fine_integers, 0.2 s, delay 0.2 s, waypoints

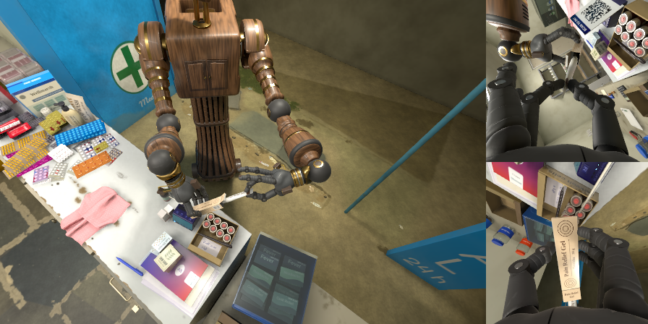R 764 -79 224, 31 34 -89, -95 17 -26, 31, tips 0 -25 145, 23 24 147, 0 23 146, -23 23 146. L 767 96 314, 7 -96 -28, 45 28 -85, 2, tips 0 9 144, 23 -82 144, 0 -10 145, -23 -82 144. Camera 1050 -6 978, -51 12 -85, 15 99 5
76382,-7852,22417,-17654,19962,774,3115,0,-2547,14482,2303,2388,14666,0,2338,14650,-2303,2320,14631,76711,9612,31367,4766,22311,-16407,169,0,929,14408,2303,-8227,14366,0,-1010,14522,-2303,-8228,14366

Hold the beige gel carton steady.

76327,-8043,22457,-17657,19961,782,1652,0,-1522,14243,2303,1846,14454,0,1838,14550,-2303,1874,14477,76807,6243,29420,4838,22322,-16427,0,0,-90,13934,2303,-8192,14385,0,403,13873,-2303,-8193,14384
